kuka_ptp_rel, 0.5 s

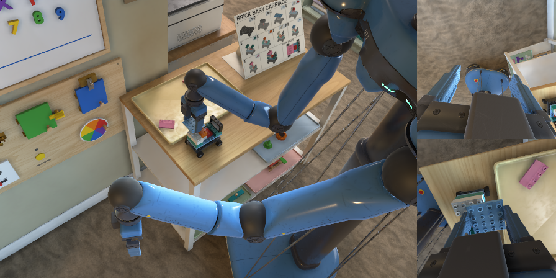R joints 22 3 111 0 -114 -52, 411 -352 128, 0 0 -100, 49 -87 0, 63. L joints -11 40 75 0 -115 11, 635 111 241, 0 0 -100, 0 -100 0, 94. Torso joints 716. Base. Camera 568 489 1155, -16 -59 -79, -98 15 8

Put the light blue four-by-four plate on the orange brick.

R: PTP_REL {A1 -1.90, A2 -2.23, A3 1.94, A4 -0.08, A5 0.34, A6 1.68}
R: GRIP(53.1)
L: PTP_REL {A1 0.06, A2 -0.13, A3 0.32, A4 0.03, A5 -0.14, A6 -0.04}
